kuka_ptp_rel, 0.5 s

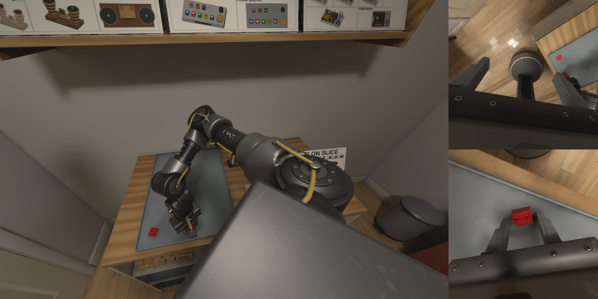R joints 82 26 -118 122 -66 -22 14, 366 -194 29, 0 0 -100, 18 98 0, 46. L joints 137 6 -134 67 -80 56 137, 586 186 483, 0 0 -100, 0 -100 0, 110. Torso joints 806. Base. Head -54 41. Camera 99 -68 690, 44 -61 -66, -81 -58 0

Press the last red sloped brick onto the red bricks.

R: PTP_REL {A1 -0.70, A2 0.14, A3 -0.11, A4 -0.28, A5 0.46, A6 -0.94, A7 -0.52}
R: GRIP(0.0)
L: PTP_REL {A1 -0.02, A2 -0.04, A3 -0.05, A4 -0.07, A5 0.00, A6 0.04, A7 -0.04}
